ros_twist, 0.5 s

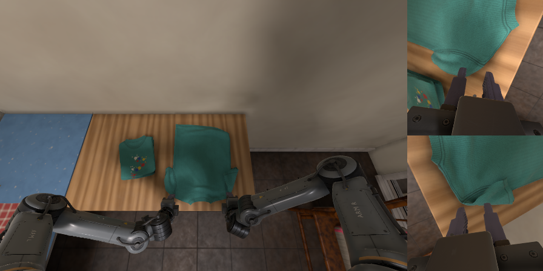R 256 -124 92, 47 0 -88, 88 -1 47, 29. L 248 156 84, 47 1 -88, -88 0 -47, 29. Base. Head 0 66. Camera 220 0 925, 41 0 -91, 0 -100 0

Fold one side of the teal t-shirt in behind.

right_twist: {linear: {x: 0.028, y: -0.039, z: 0.034}, angular: {x: 0.01, y: 0.31, z: 0.00}}
right_gripper: {position: 0.030}
left_twist: {linear: {x: 0.031, y: 0.033, z: 0.040}, angular: {x: 0.00, y: 0.31, z: 0.00}}
left_gripper: {position: 0.029}
cmd_vel: {linear: {x: 0.000, y: 0.000}, angular: {z: 0.000}}
head: {pan: 0.00, tilt: 0.00}
